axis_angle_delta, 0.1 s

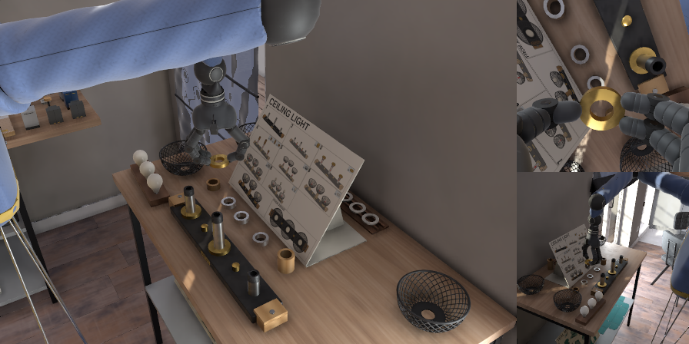R 655 -56 166, 3 3 -100, -86 51 -1, 42, tips 0 -35 159, 15 29 160, -15 30 160. Base. Camera 178 -1085 877, 42 72 -55, 86 -51 -2

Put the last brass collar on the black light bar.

position: -1.3 -5.2 0.1; rotation: -0.06 0.09 0.99 5.5; gripper: 2.7; thumb: 0.0 0.8 -0.3; index: 0.0 -0.5 -0.2; middle: 0.0 -0.6 -0.2
base: 0.0 0.0 0.0
